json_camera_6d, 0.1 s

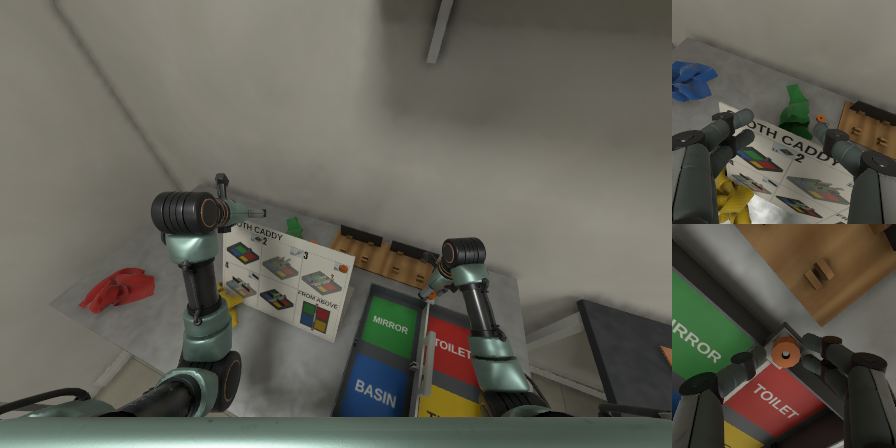R 300 220 707, 0 66 76, 88 -36 31, 35, tips 0 -27 146, 12 25 147, -12 26 146. L -238 -28 595, 0 -4 100, 100 0 0, 59, tips 0 39 146, 12 -38 147, -12 -38 147. Base. Head 0 49. Camera 1555, 0 -66 -75
{"right": {"position": [0.300, 0.220, 0.707], "rotation": [-0.472, -0.666, 0.578, 0.881, -0.357, 0.309], "gripper": 0.035, "thumb": [0.000, -0.027, 0.146], "index": [0.012, 0.025, 0.147], "middle": [-0.012, 0.026, 0.146]}, "left": {"position": [-0.238, -0.028, 0.595], "rotation": [0.002, -0.999, -0.045, 1.000, 0.002, -0.001], "gripper": 0.059, "thumb": [0.000, 0.039, 0.146], "index": [0.012, -0.038, 0.147], "middle": [-0.012, -0.038, 0.147]}, "base": [0.000, 0.000, 0.000], "head": [0.000, 0.849]}

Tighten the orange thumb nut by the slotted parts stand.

{"right": {"position": [0.301, 0.221, 0.707], "rotation": [-0.816, -0.435, 0.380, 0.577, -0.617, 0.535], "gripper": 0.035, "thumb": [0.000, -0.026, 0.145], "index": [0.012, 0.025, 0.147], "middle": [-0.012, 0.025, 0.146]}, "left": {"position": [-0.238, -0.028, 0.595], "rotation": [0.002, -0.999, -0.044, 1.000, 0.002, 0.000], "gripper": 0.060, "thumb": [0.000, 0.038, 0.146], "index": [0.012, -0.038, 0.147], "middle": [-0.012, -0.038, 0.147]}, "base": [0.000, 0.000, 0.000], "head": [0.000, 0.849]}
